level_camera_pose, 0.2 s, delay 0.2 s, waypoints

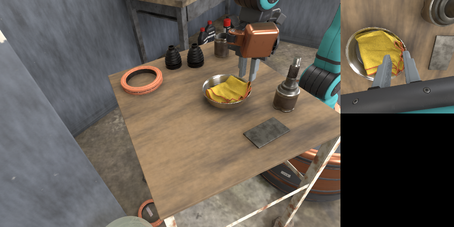R 170 379 525, 0 100 0, 67 0 -74, 21. Camera 1297, -9 69 72, 99 13 0
R542595381500600500567500426021

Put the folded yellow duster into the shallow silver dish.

R539594379500600500550500413021
